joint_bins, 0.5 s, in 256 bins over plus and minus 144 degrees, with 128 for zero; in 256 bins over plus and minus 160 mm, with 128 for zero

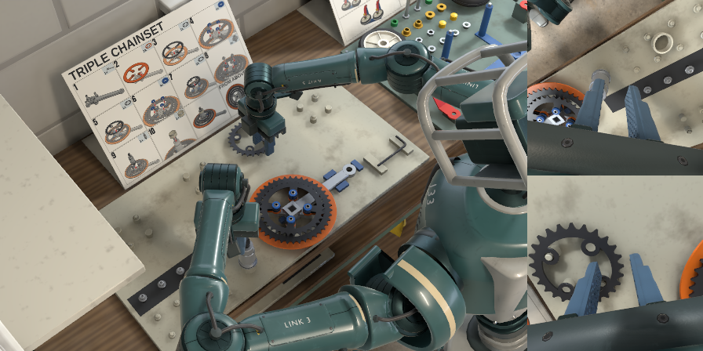R joints 88 -4 -104 41 -80 80 -40, 582 5 47, 0 0 -100, -100 10 0, 34. L joints 130 64 -125 120 -74 84 1, 379 285 173, -1 0 -100, 75 66 0, 25. Torso joints 364. Base. Camera -178 693 1347, 43 -39 -81, -71 -70 -4

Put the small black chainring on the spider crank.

127 128 128 128 127 127 128 78 128 128 128 128 128 128 128 59 128 128 128 128
